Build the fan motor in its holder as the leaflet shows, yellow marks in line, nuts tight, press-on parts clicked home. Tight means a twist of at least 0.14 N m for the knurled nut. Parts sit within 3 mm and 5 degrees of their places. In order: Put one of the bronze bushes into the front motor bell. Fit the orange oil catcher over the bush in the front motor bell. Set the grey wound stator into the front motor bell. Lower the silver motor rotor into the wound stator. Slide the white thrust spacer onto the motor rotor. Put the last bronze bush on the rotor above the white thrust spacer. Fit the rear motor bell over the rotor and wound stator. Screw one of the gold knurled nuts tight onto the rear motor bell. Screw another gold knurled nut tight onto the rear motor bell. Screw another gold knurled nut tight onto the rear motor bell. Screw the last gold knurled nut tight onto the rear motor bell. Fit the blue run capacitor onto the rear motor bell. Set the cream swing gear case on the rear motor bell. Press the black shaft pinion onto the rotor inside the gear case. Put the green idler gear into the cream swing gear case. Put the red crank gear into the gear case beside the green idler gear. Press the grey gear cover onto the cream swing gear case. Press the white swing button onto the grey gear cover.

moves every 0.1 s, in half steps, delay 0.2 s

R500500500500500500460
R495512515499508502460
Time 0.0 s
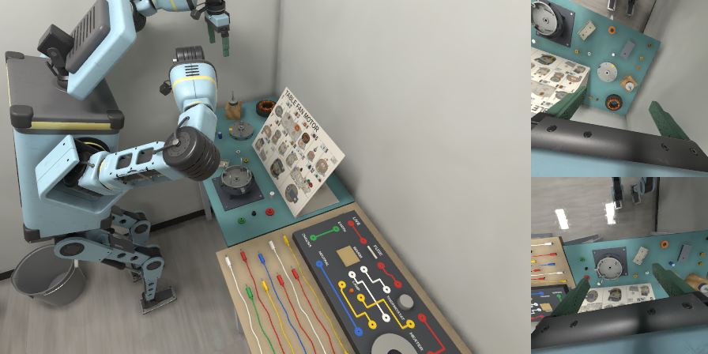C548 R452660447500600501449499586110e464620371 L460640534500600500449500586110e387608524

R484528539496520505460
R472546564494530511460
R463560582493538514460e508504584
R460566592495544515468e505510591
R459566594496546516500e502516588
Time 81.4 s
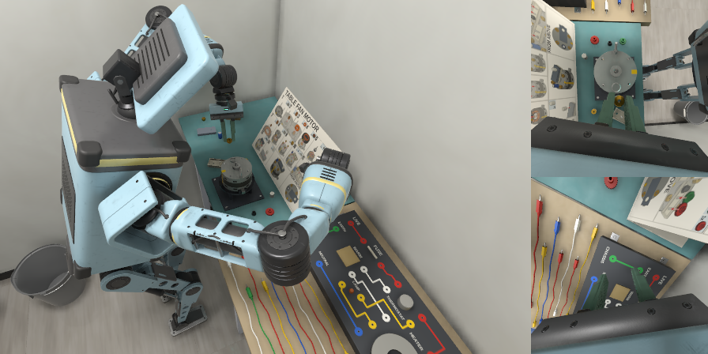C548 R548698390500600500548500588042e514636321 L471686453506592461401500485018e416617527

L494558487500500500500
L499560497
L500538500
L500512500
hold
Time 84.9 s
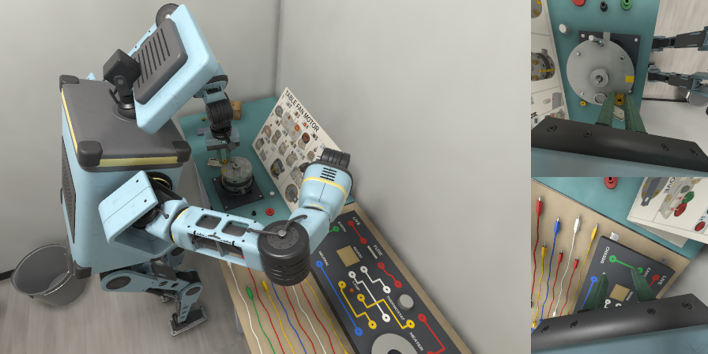C548 R548698390500600500548500588042e514636321 L469703447500600500401500483017e433606501

L500498500500616500500e507532528
L500498500498618499500
L500498500498618499500e506534525
L500498500500616500500
L500498500501618498500e505528517
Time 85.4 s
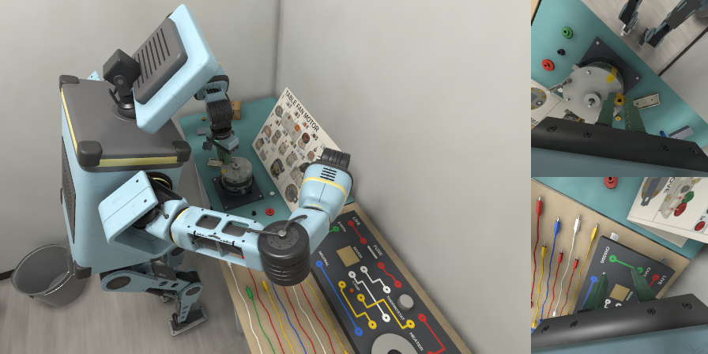C548 R548698390500600500548500588042e513636321 L469703447500600500438500579017e435615508

L500498500500618500500
L500498500500618500500e505530517
L500498500500616500500
L500498500500616500500e504526512
L500498500500616500500e502522511
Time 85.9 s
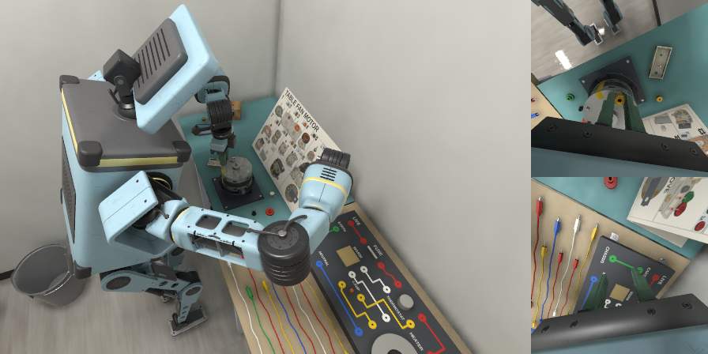C548 R548698390500600500548500588042e513636321 L469704447500600500544500590017e437624513

L500498500500618500500e503522510
L500498500500618500500
L500498500498618499500e501518509
L500498500498616499500
L502498501501616498500
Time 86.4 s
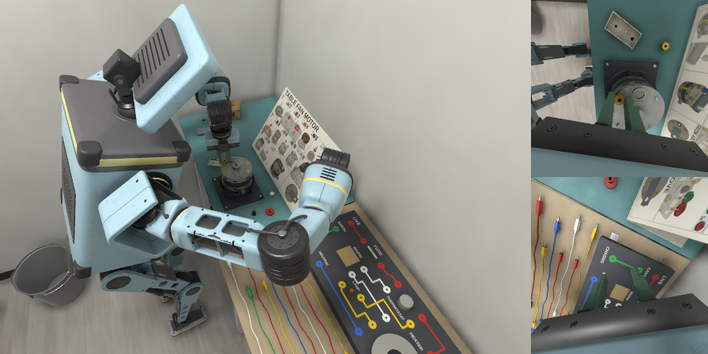C548 R548698390500600500548500588042e514636321 L469704447500600500600500499017e438630515

L502498501501618498500e503518503
L502498501501618498500
L502498501501618498500e501512504
L502498501501620498500
L502498501499618497500e501516503
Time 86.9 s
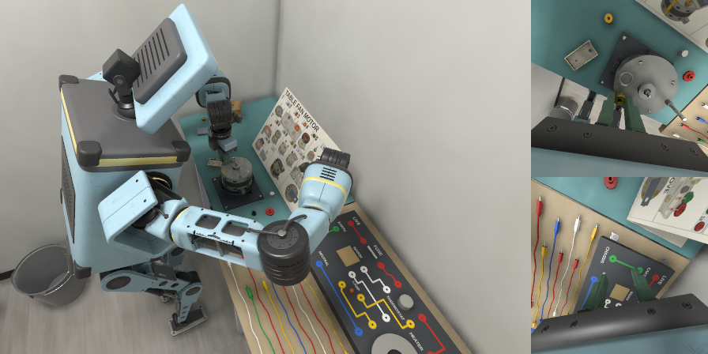C548 R548698390500600500548500588042e513636321 L469704447499600500543500410017e439636517

L502498501498618499500
L502498501500590500500
L502498501500542500500e500500500
hold
hold
